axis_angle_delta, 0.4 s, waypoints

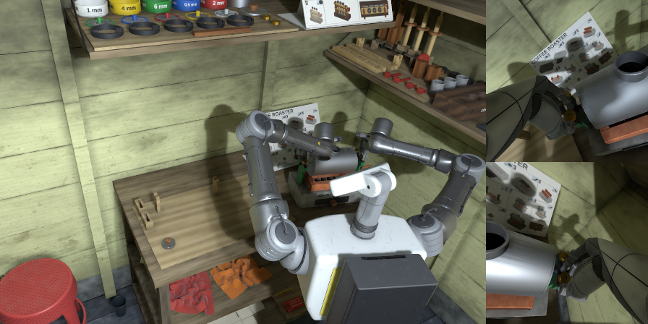R 716 -313 229, -1 -1 -100, 96 -26 -1, 23, tips 15 31 134, 26 70 136, 6 71 135, -11 47 60. L 683 -35 229, 0 -2 -100, -96 -27 1, 23, tips 15 -31 134, 26 -70 136, 6 -69 136, -11 -47 60. Base. Camera -679 480 1202, 81 -14 -58, -12 -99 7

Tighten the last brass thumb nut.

right position: 0.1 0.0 0.0; rotation: 0.01 0.00 1.00 47.1; gripper: 2.9; thumb: 0.0 -0.3 0.0; index: 0.0 0.4 0.0; middle: 0.0 0.2 0.0; ring: 0.0 -0.1 0.6
left position: 0.1 0.1 0.1; rotation: 0.01 0.01 1.00 48.8; gripper: 2.8; thumb: 0.0 0.2 0.0; index: -0.1 -0.3 0.0; middle: 0.0 -0.4 0.0; ring: 0.0 0.3 0.7
